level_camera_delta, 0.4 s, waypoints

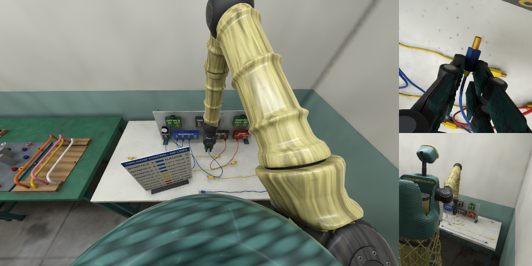R 61 760 528, 0 100 7, 100 0 2, 14. Base. Head -16 49. Camera 873, 0 75 66, 100 0 0

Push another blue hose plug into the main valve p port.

R494499525500500500486 B500500500
